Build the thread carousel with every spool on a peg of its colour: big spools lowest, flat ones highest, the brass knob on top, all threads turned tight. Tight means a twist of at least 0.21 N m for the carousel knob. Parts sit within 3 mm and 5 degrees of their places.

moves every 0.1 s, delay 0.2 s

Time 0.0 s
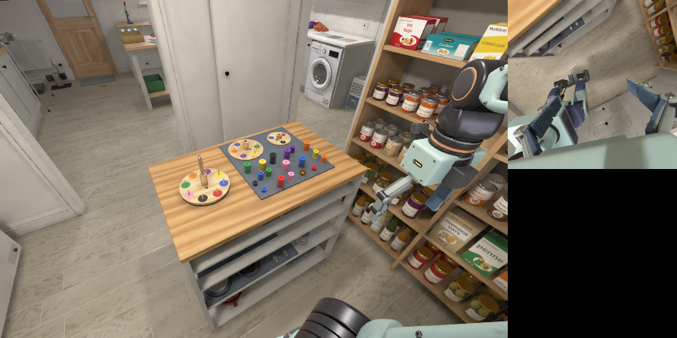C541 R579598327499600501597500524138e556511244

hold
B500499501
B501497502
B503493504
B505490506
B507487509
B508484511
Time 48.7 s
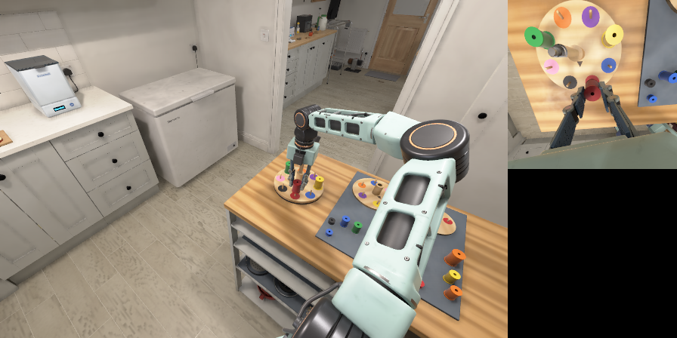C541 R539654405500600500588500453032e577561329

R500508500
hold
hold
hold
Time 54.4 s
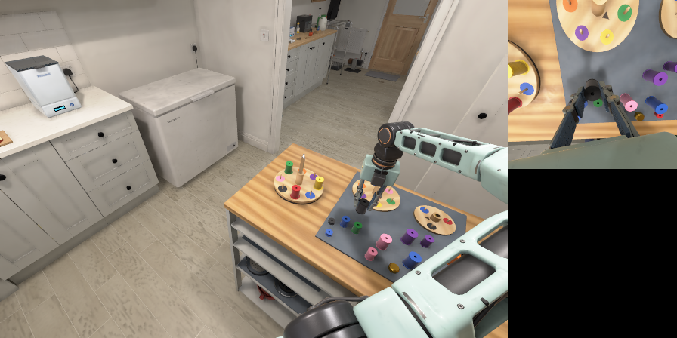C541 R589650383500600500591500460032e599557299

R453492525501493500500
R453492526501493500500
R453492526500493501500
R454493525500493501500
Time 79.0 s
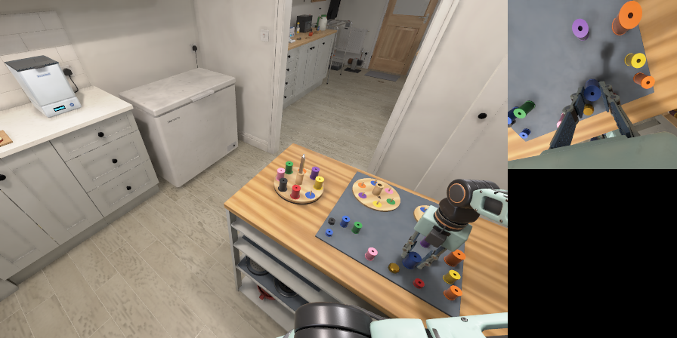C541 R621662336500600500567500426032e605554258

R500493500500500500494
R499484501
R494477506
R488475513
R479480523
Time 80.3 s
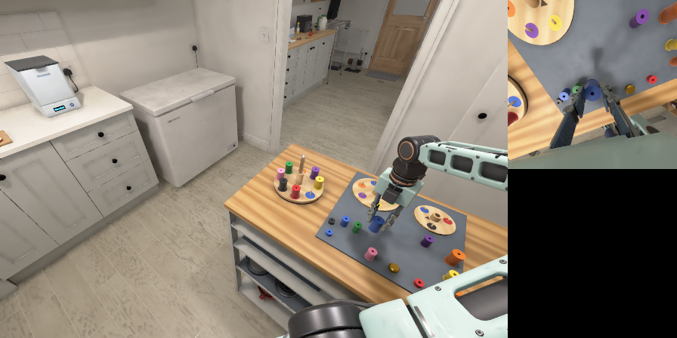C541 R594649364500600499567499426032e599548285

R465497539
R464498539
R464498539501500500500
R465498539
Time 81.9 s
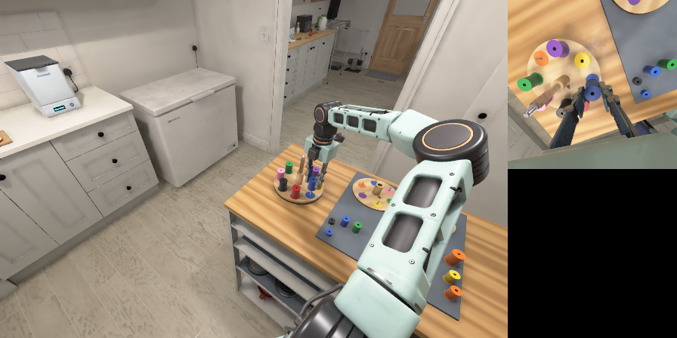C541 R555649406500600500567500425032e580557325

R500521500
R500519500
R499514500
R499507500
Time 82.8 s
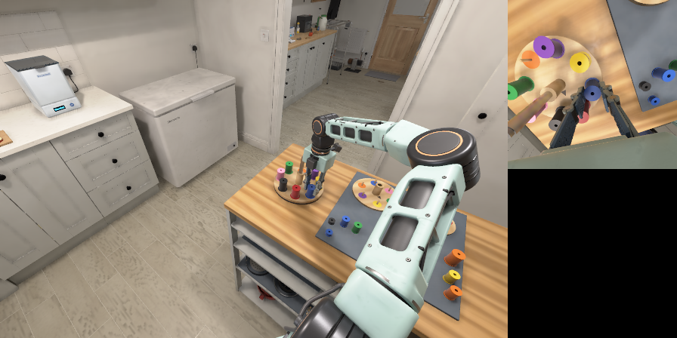C541 R555659406500600500567500425032e581562327

hold
hold
hold
R500496500
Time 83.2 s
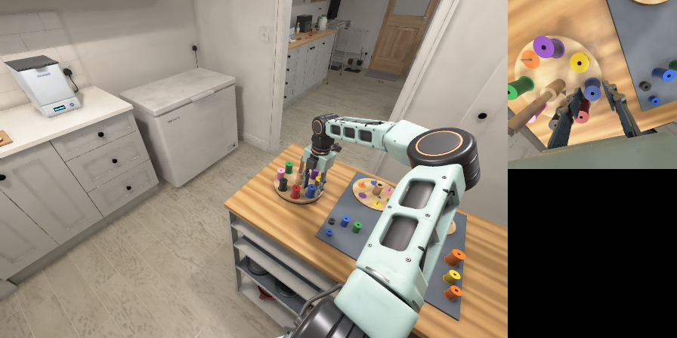C541 R555659406500600500567500425048e581562327

R500488500
R503478498
R506470495
R515471489
R526480482500500499500e515488477
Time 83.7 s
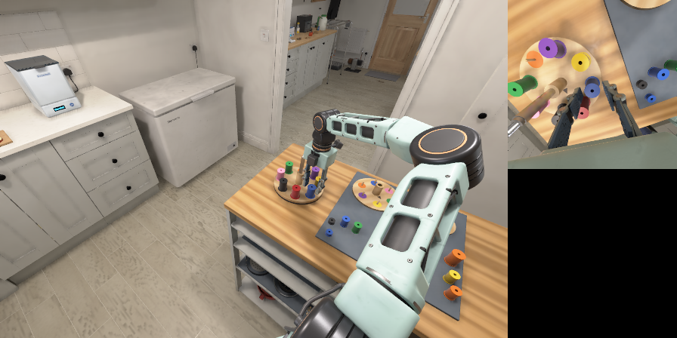C541 R556652406500600500567500425048e581557324

R536491476
R541498472501500499500
R544502470
R543503469501500499500
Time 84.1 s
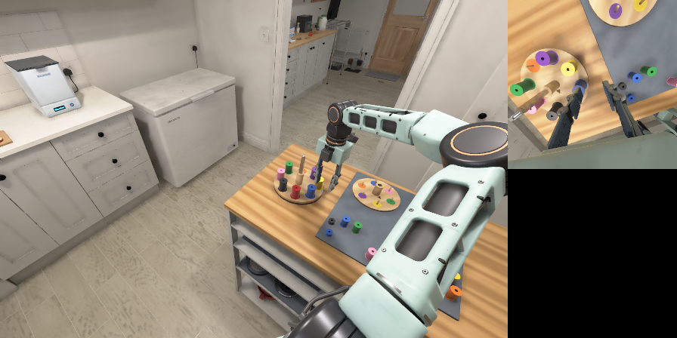C541 R568645397501600501567500426048e589552311

R544503469501500498500
R544503469501500498500
R544503470501500498500
R543503470501500498500
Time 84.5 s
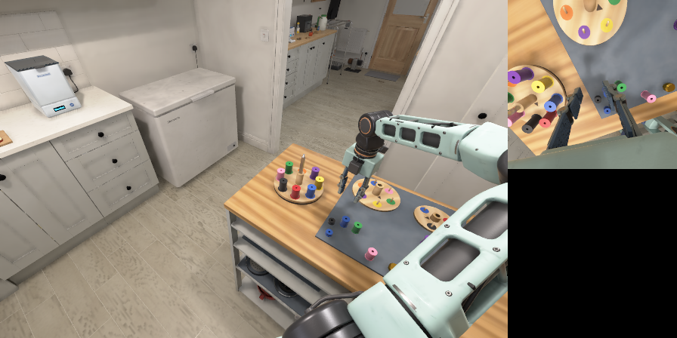C541 R587646384503600504567500426048e596550296

R543503470501500498500
R543503469502501498500
R543504470502500497500
R544503469501500497500
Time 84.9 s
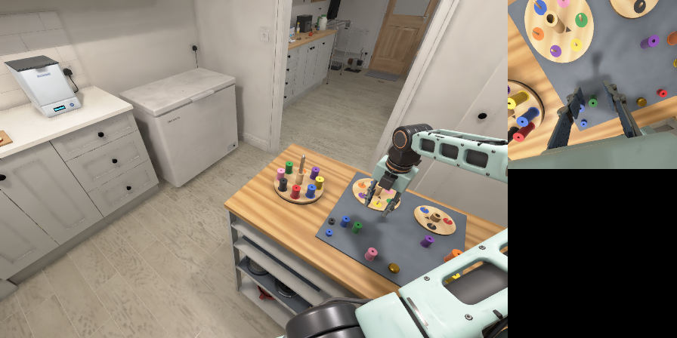C541 R607647370506600506567500426048e601549281

R544503470501500498500
R544503469501500498500
R544504469501500498500e506509472
R543504471501500498500
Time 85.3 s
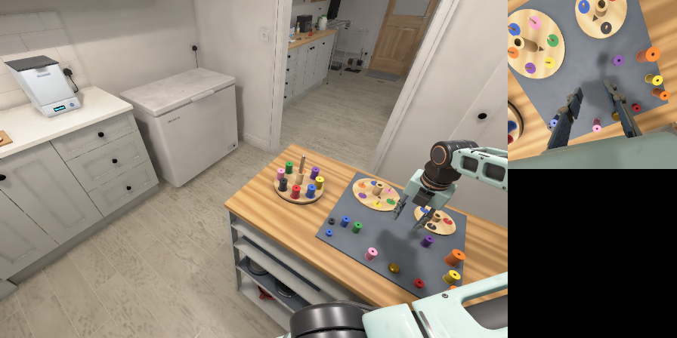C541 R626649357509599509567500426048e603550268

R544503470501501498500
R541503471501500498500
R535503475501500499500
R525502483
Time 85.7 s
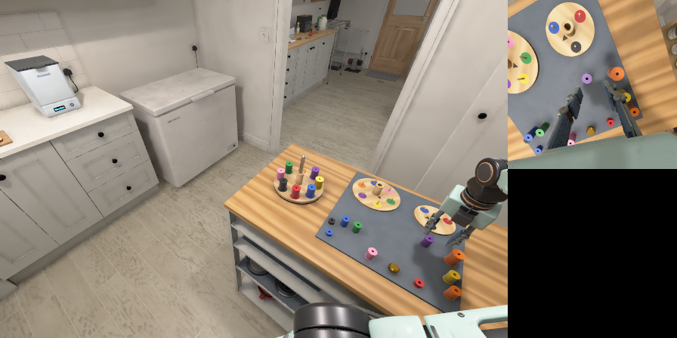C541 R645650344512599511566500425048e605554258

R514501491
R504500497500500499500
hold
hold
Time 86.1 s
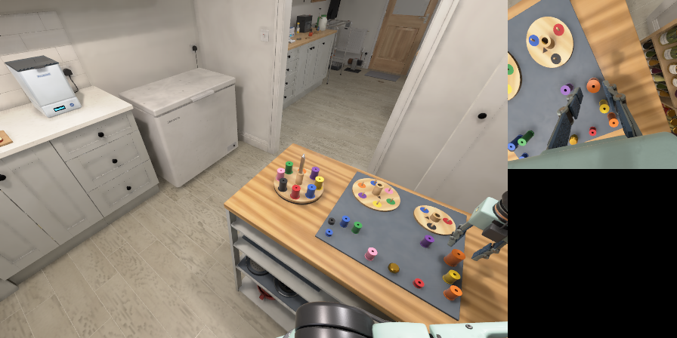C541 R655651337512599512567501425048e606557255

hold
R501505501
R501511502
R501519501
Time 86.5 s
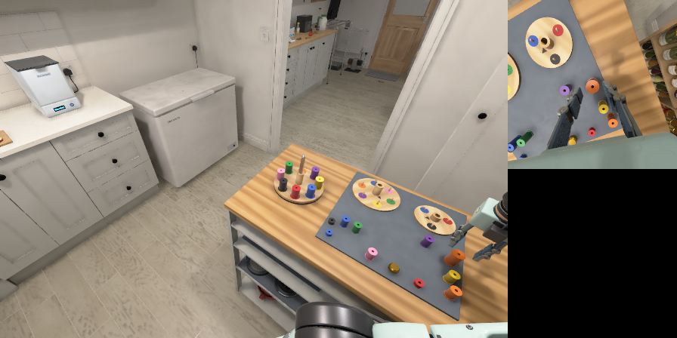C541 R655651337513598512567500425048e606557255

R500524501
R499521500
R500514500500500500480
R500508500
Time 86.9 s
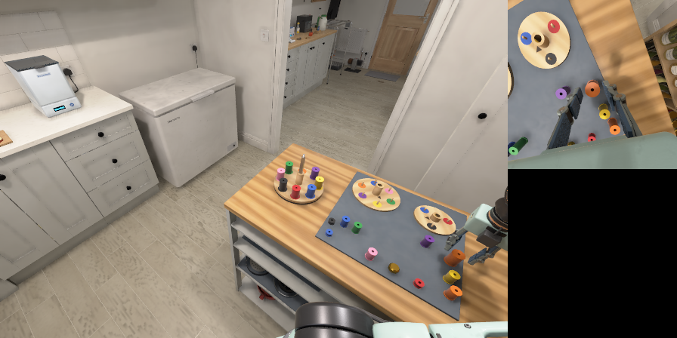C541 R655660338513599511567500425048e608561256

R500503500
R500501500
hold
hold
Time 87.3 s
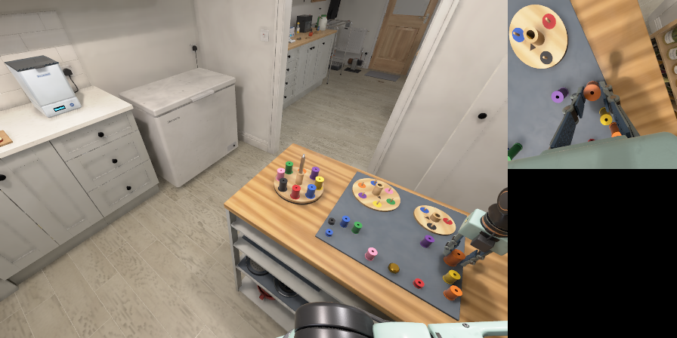C541 R655663338513599511567500425033e608562257

R500492500500500500494
R500483500
R497473503
R492468508
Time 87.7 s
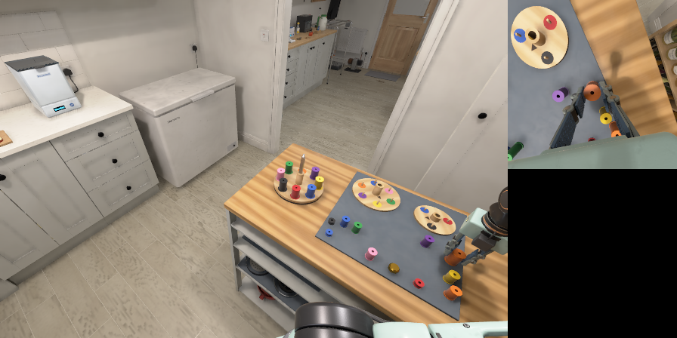C541 R655659338513598512567500425032e608560256

R484472517
R476482525
R469489534500499500500
R465494537500498500500
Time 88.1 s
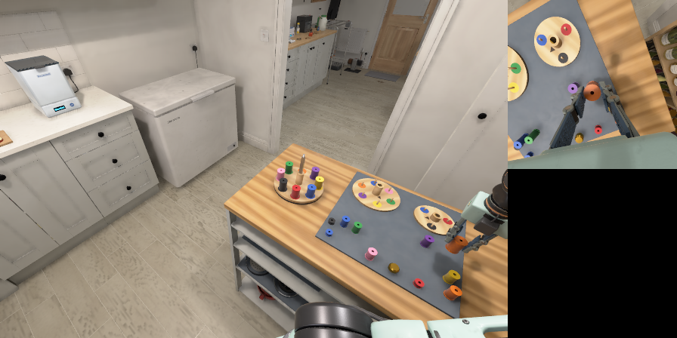C541 R648648344513599512566500425032e605554259

R464497538500498500500
R464497537500498500500e498499526
R464497537501498500500
R463498538501498500500
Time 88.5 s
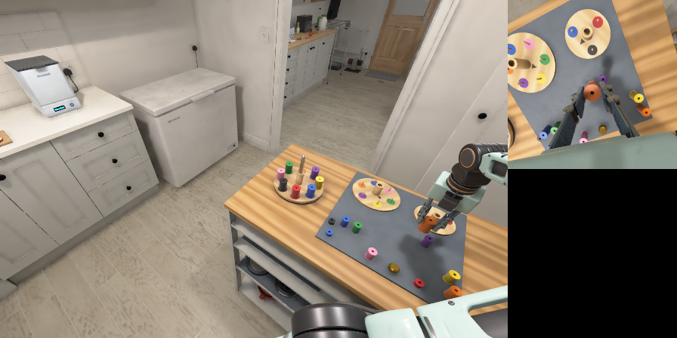C541 R630645363513599511569500427032e604551271

R464497538500498500500
R465497538500498500500
R464497539501498500500
R464498538501498500500
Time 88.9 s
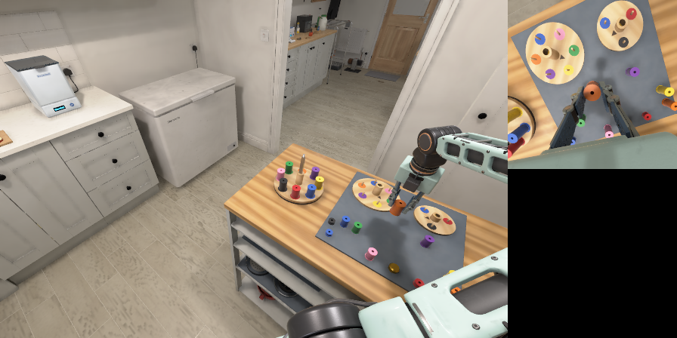C541 R616644378513599512571499429032e601551285

R464497538501497500500
R463498538
R464498538500498500500
R464497538500497500500
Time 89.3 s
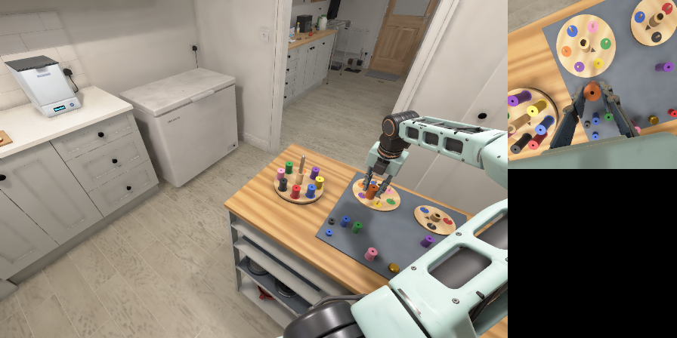C541 R600643395512598513573500432032e596552301

R463497538
R463497538501498500500
R463497539501498500500
R464498538501498500500
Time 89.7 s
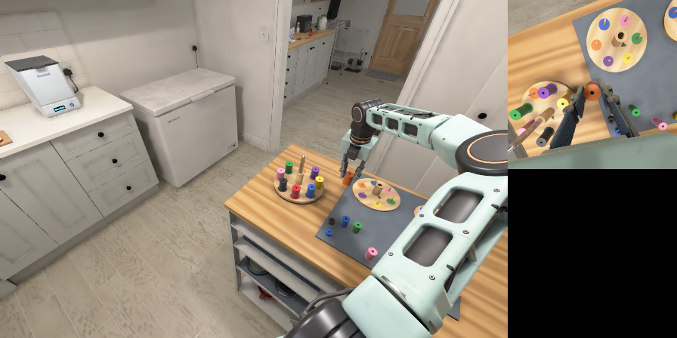C541 R584642411511599513575500434032e587556317

R464497538501498500500
R464498538501498500500
R464498538501498500500
R465500537
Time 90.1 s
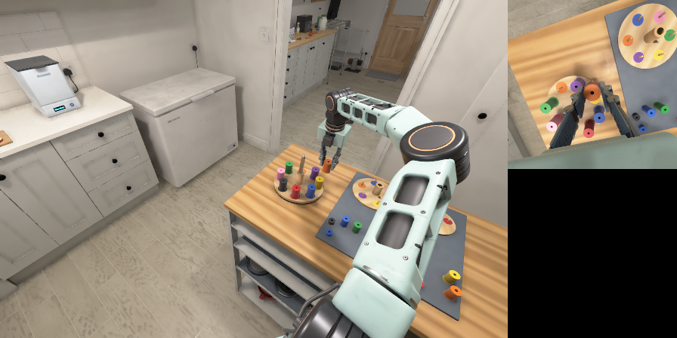C541 R568641428510599513577500436032e574562333

R469506532501499499500
R474513527
R486517516
R495516506
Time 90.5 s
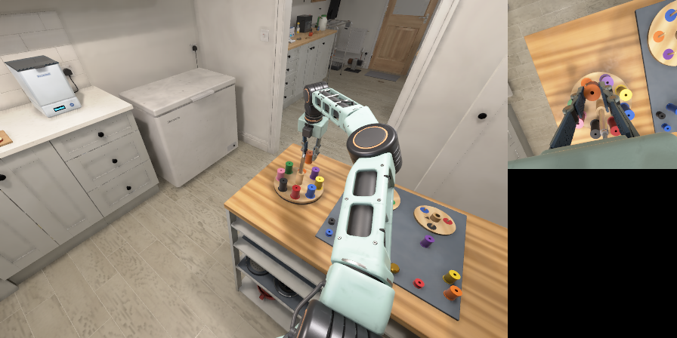C541 R554644442511599513578500438032e556572346

R501508501
R501503500
hold
hold
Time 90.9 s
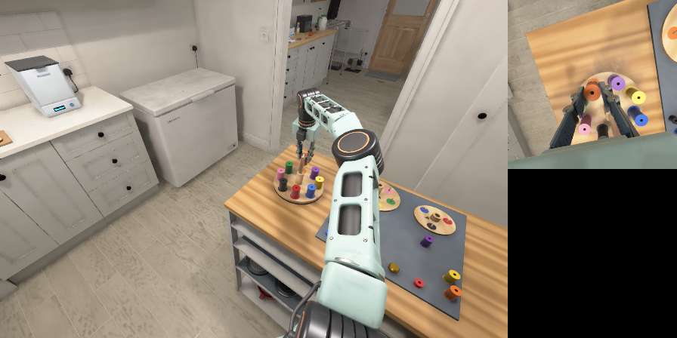C541 R553648444511598514578500438032e555575347

R500505499
R499511499
R499518500
R500521500
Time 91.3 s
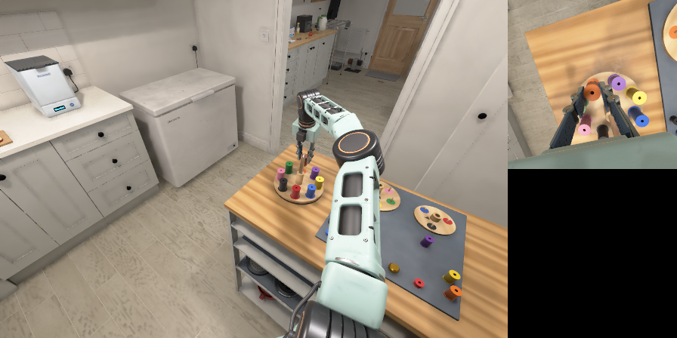C541 R552651443511598514578500438032e555575347

R500519500
R500515500
R500508500
hold
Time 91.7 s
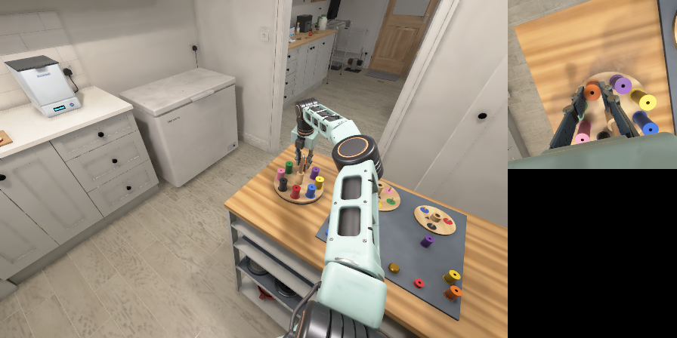C541 R552659443511598514578500438032e556579347

hold
R500500500499500500516
hold
hold
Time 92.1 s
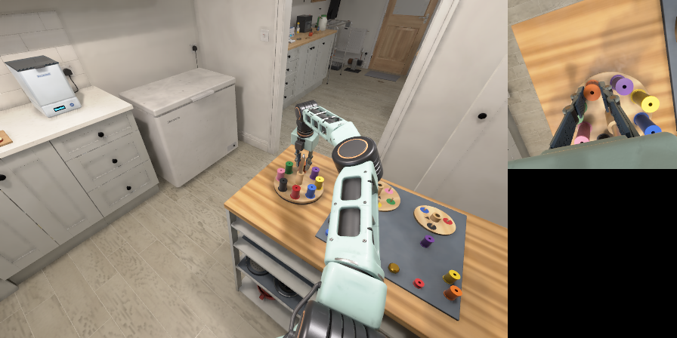C541 R552659444511599513578500438033e555580348

R500500500
hold
hold
R500497500
R500489500
